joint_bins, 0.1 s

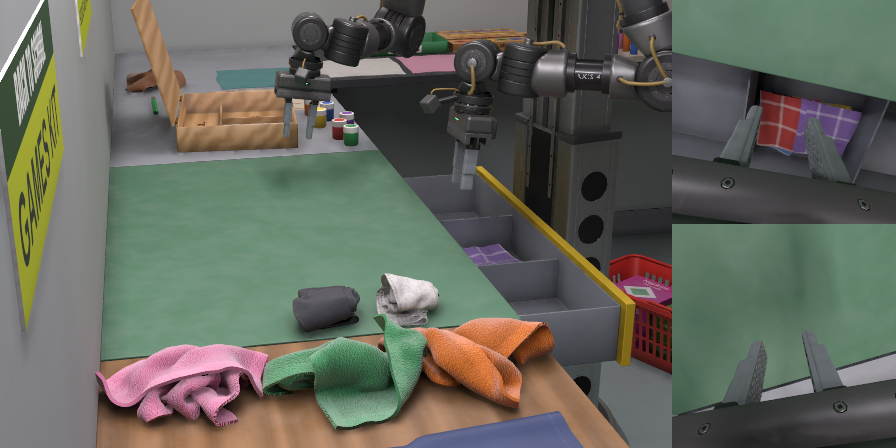R joints 0 18 -36 112 56 -100 -95, 377 -241 882, 14 -3 -99, 97 -21 14, 36. L joints -21 23 -34 128 -2 -94 30, 230 195 884, 13 3 -99, -22 -97 -6, 42. Torso joints 933. Base. Camera 1090 1719 1437, -35 -87 -34, -92 38 -1

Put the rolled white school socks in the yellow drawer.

128 128 128 128 128 128 128 84 127 116 148 126 141 126 92 112 128 128 128 128
